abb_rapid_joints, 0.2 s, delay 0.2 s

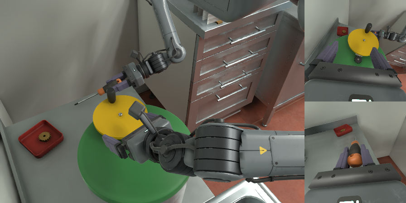R joints -24 27 -66 78 83 4 -136, 212 -270 70, 94 -24 -24, -25 -97 -1, 33. L joints 33 63 -46 117 -51 19 -135, 398 127 353, 2 -86 -52, -100 -3 1, 94. Torso joints 472. Base. Camera 619 501 920, -42 -53 -74, -78 62 0
T_ROB_R: MoveAbsJ [-24.3,27.5,-65.7,78.4,83.3,3.7,-135.6], vmax, fine, tool0;
T_ROB_R: g_MoveTo 33.3;
T_ROB_L: MoveAbsJ [33.2,62.7,-46.4,117.2,-50.8,18.7,-135.3], vmax, fine, tool0;
T_ROB_L: g_MoveTo 94.0;
Set_torso [471.6];
Set_base [0.0,0.0,0.0];

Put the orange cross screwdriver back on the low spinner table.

T_ROB_R: MoveAbsJ [-27.5,21.2,-55.7,71.2,76.7,9.8,-133.9], vmax, fine, tool0;
T_ROB_R: g_MoveTo 1.5;
T_ROB_L: MoveAbsJ [33.1,62.6,-46.5,117.1,-50.7,18.6,-135.4], vmax, fine, tool0;
Set_base [0.0,0.2,0.0];
